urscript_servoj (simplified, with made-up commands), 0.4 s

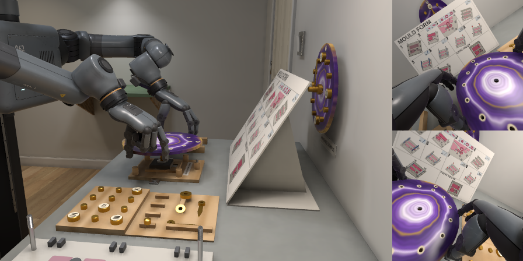R joints 76 84 -94 137 38 -61 103, 517 -170 65, 1 12 -99, 98 -20 -1, 51, tips 15 1 124, 28 92 126, 6 45 64, -14 42 57. L joints 76 56 -73 109 -126 68 -101, 541 28 66, 0 -12 -99, -100 -1 0, 81, tips 13 2 124, 28 -95 125, 6 -95 125, -17 -96 121. Torso joints 626. Base. Camera 765 -876 313, -17 95 -25, 98 18 0
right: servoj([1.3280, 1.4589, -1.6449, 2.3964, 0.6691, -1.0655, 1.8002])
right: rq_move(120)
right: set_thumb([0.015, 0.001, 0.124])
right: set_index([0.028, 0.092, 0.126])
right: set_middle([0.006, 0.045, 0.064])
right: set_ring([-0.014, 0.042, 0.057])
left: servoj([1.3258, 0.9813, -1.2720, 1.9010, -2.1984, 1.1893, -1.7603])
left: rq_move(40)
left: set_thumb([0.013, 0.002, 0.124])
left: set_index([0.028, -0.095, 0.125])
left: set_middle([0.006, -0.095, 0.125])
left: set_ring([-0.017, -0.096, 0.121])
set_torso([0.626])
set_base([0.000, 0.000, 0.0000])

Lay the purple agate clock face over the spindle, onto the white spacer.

right: servoj([1.3541, 1.4852, -1.6877, 2.4105, 0.6520, -1.0361, 1.8104])
right: rq_move(160)
right: set_thumb([0.017, 0.004, 0.125])
right: set_index([0.027, 0.088, 0.126])
right: set_ring([-0.013, 0.043, 0.056])
left: servoj([1.3325, 0.9495, -1.2745, 1.8869, -2.2083, 1.1868, -1.7607])
left: rq_move(45)
left: set_thumb([0.017, 0.001, 0.124])
left: set_index([0.028, -0.094, 0.125])
left: set_middle([0.006, -0.094, 0.125])
set_base([0.000, 0.000, 0.0002])
